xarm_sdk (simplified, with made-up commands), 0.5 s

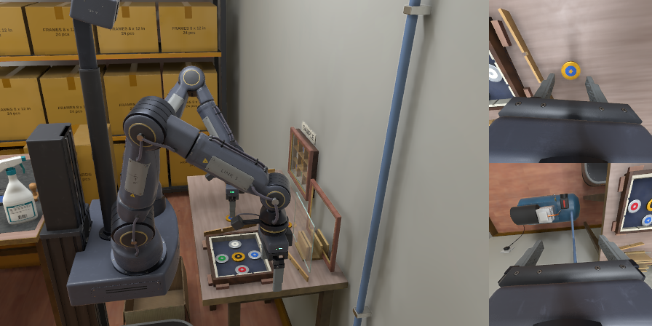R 399 -379 202, 0 0 -100, 0 100 0, 110. L 389 165 45, 0 -1 -100, 19 98 -1, 60. Base. Camera 179 -1153 876, 17 89 -43, 98 -18 1
right.set_servo_cartesian([399.3, -379.1, 202.1, -180.0, -0.1, 179.9])
right.set_gripper_position(850)
left.set_servo_cartesian([389.4, 164.6, 45.3, -179.6, 0.2, 169.2])
left.set_gripper_position(467)
base.move(0.0, 0.0, 0.0)

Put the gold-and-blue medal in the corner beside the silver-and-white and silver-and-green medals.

right.set_servo_cartesian([399.0, -379.2, 202.1, -180.0, -0.1, 179.9])
left.set_servo_cartesian([389.0, 163.3, 39.0, -179.8, 0.2, 169.3])
